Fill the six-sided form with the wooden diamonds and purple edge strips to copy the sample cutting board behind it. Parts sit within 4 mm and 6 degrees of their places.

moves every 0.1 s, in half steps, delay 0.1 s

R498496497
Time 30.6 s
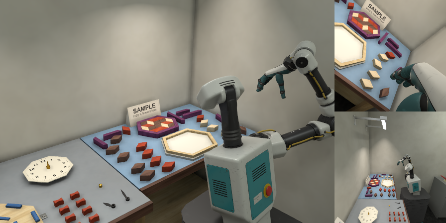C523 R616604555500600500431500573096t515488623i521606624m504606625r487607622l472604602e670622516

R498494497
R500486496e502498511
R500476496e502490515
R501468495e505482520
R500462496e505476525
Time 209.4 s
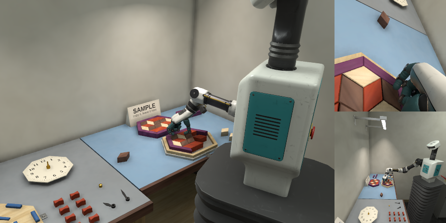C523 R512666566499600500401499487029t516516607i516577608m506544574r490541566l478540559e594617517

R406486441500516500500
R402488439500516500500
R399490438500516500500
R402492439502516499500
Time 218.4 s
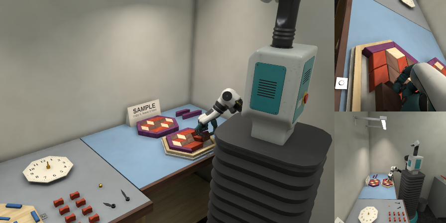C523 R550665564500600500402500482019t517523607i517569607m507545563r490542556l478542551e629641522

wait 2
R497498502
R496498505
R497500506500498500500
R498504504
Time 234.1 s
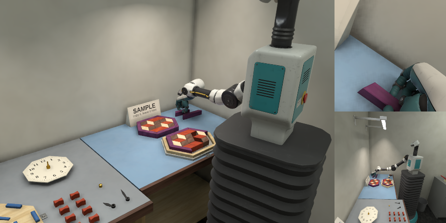C523 R525676661500600500442500581006t518531606i518562608m507543568r490540561l479540555e582616574

hold
Rm500500497r500501497l500501498
hold
R501486497
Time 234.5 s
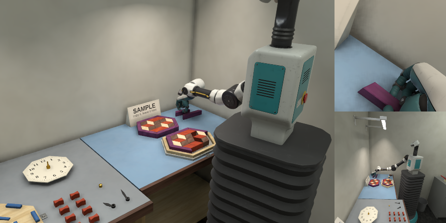C523 R525675661500600500442500581006t518531606i518562608m507543565r490541558l479541553e582616574

R501472497t499505498i501493497m500501498r500501499l500501498
R501454495
R501444495
R503444489500496500500m500501499r499501499
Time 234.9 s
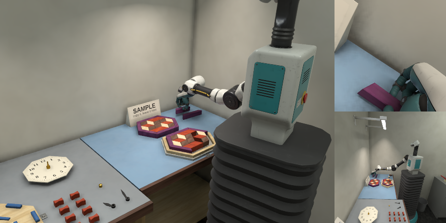C523 R526668661500600500442500581007t517531606i518562608m507544563r490542557l478542551e584617574

R505454476500492500500
R512468456500484500500
R516476433500474500500
R525482412500466500500
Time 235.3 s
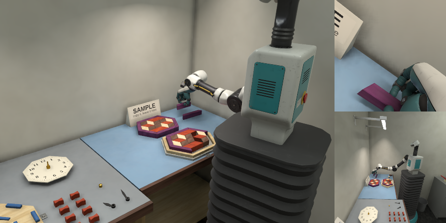C523 R527661653500600501434500575007t517531606i518562608m507545563r490542556l478542551e591623571

R531484394500460500500
R536488382500456500500
R537490381499456498500
R539494380497454499500
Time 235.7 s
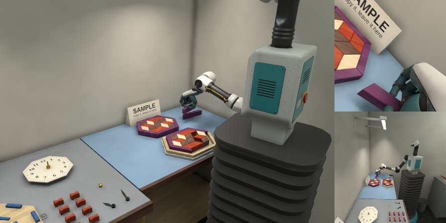C523 R535659628500600502413499549007t517531606i518562608m507545563r490542556l478542551e609632563

R540496382497454499500
R542498381497454499500
R544498380497456499500
R545500382496456500500
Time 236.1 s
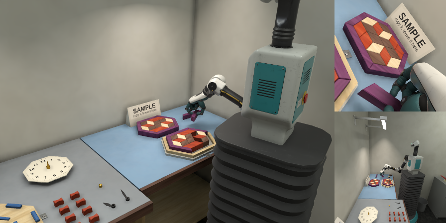C523 R542659607500600502403500524007t517531606i518562608m507545563r490542556l478542551e627634556

R545504382496456500500
R543508387497458499500
R542510393498460501500
R535512408498466501500
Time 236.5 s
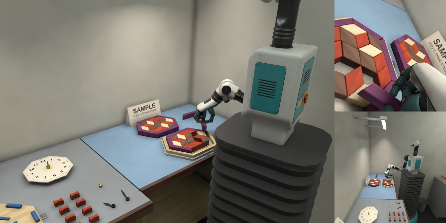C523 R552660584500600501400500495007t517531606i518562608m507545563r490542556l478542551e642633549

R525516432497476499500
R514516460499486498500
R503512482
hold
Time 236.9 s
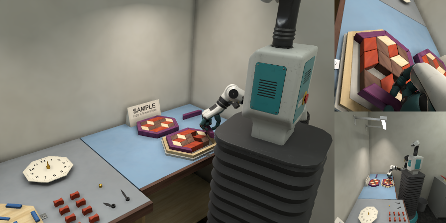C523 R555664574500600501402500483007t517531606i518562608m507545563r490542556l478542551e645634543

hold
hold
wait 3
R497500499
R496500500
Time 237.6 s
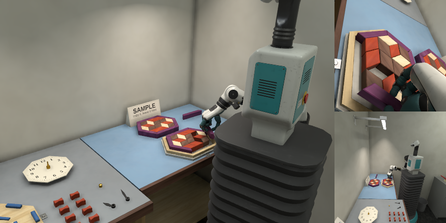C523 R555664574500600500401500483007t517531606i518562608m507545563r490542556l478542551e645634543

hold
hold
hold
R496500498500498500500
R498502497499496498500
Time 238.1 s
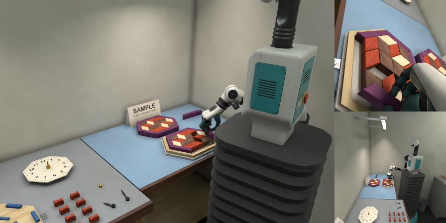C523 R555664575500600500402500482007t517531606i518562608m507545563r490542556l478542551e645634542

R498504497499496498500
R499506498
R497508499
R497510499
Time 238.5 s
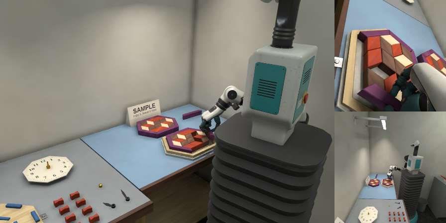C523 R555666574501600500402501481007t517531606i518562608m507545563r490542556l478542551e644634542

R497508499
R497508499
R497508499
R497508499
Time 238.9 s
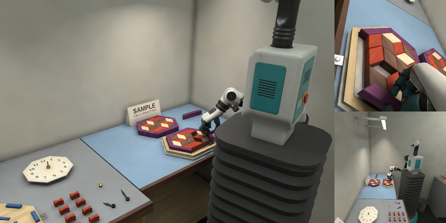C523 R555668575501600500402501481007t517531606i518562608m507545563r490542556l478542551e644635541

R499508498
R499506498
R499504498t500503499i501496498
R497502499t500501500i500499500
